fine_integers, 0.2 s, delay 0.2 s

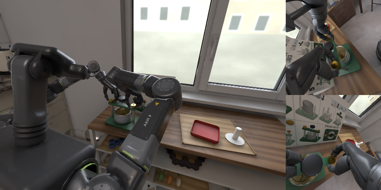R 584 -46 153, 0 0 -100, 76 -65 0, 35, tips 15 22 124, 23 72 126, 6 72 125, -10 40 66, -22 39 59. L 587 110 153, 0 0 -100, -13 99 0, 36, tips 15 -21 124, 24 -72 126, 6 -72 125, -10 -41 66, -22 -39 59. Base. Camera -25 -341 539, 84 33 -43, 38 -93 3
58390,-4594,15321,28520,13127,-4,3516,1509,2164,12402,2348,7168,12560,620,7192,12495,-998,4043,6579,-2155,3880,5925,58735,11041,15318,2098,-31336,48,3570,1460,-2122,12415,2382,-7175,12556,624,-7209,12507,-994,-4059,6596,-2167,-3874,5924,0,0,0

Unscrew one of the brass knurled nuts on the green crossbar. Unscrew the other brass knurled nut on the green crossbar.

58415,-4600,15348,28173,13830,-45,2416,1519,2694,12403,2351,6466,12514,618,6595,12498,-999,4042,6590,-2107,3885,5853,58664,11000,15290,2840,-31287,10,2323,1466,-2746,12416,2386,-6435,12563,623,-6512,12511,-1000,-4089,6598,-2153,-3950,5893,17,6,1
